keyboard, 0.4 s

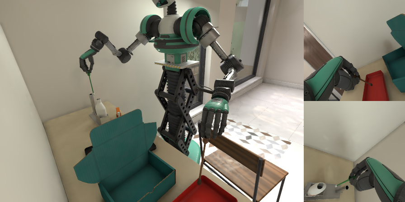R -416 225 1002, -8 100 -2, -96 -8 -28, 2, tips 15 37 124, 22 54 125, 4 55 125, -13 50 122, -28 51 109. L 156 339 446, -28 83 -48, 44 55 71, 3, tips 16 -36 124, 22 -53 126, 5 -55 125, -12 -49 122, -27 -50 109. Base. Camera 571, -3 42 91, 100 7 0

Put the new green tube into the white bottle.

R> d36 r2 s46 q6 x2 L> a9 f13 s25 k4 q1 j3 x3
